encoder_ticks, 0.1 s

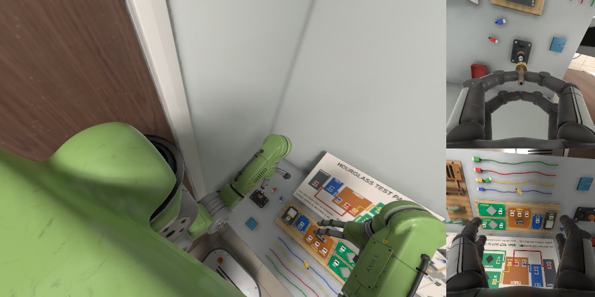R joints -1 -40 93 65 109 160 21, 417 -190 234, 0 0 -100, 0 100 0, 126, tips 18 -74 147, 18 74 147, -18 74 147, -18 -74 147. L joints -8 -11 56 74 104 165 117, 474 142 184, 0 0 -100, -100 -8 0, 4, tips 19 11 130, 18 -10 131, -18 -6 130, -18 6 130. Torso joints 808. Base. Camera 90 51 838, 48 43 -77, 66 -75 0
2032,1591,3103,2783,3289,3872,2281,126,18,-74,147,18,74,147,-18,74,147,-18,-74,147,1956,1917,2683,2892,3237,3926,3385,4,19,11,130,18,-10,131,-18,-6,130,-18,6,130,808,0,0,2048

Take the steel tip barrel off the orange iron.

2032,1591,3103,2783,3290,3872,2281,126,18,-74,147,18,74,147,-18,74,147,-18,-74,147,1956,1903,2721,2869,3235,3928,3383,0,19,6,128,18,-1,126,-18,0,127,-18,0,127,808,0,0,2048
